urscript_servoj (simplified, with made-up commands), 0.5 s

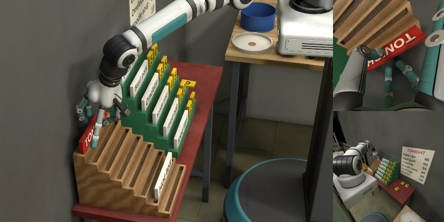R joints -45 76 29 -19 62 58, 688 525 248, 37 -4 -93, 92 -9 37, 36, tips 0 -26 146, 113 -37 129, 15 21 146, -15 21 147, -105 -34 136. Torso joints 780. Base. Camera 287 1773 1191, 12 -81 -58, -99 -14 -1
servoj([-0.7829, 1.3349, 0.4976, -0.3284, 1.0821, 1.0043])
rq_move(198)
set_thumb([0.000, -0.026, 0.146])
set_index([0.113, -0.037, 0.129])
set_middle([0.015, 0.021, 0.146])
set_ring([-0.015, 0.021, 0.147])
set_little([-0.105, -0.034, 0.136])
set_torso([0.780])
set_base([0.000, 0.000, 0.0000])

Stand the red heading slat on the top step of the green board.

servoj([-0.7791, 1.3822, 0.4374, -0.3251, 1.0935, 0.9952])
rq_move(213)
set_thumb([0.000, -0.021, 0.146])
set_middle([0.012, 0.018, 0.146])
set_ring([-0.012, 0.017, 0.147])
set_little([-0.113, -0.037, 0.129])
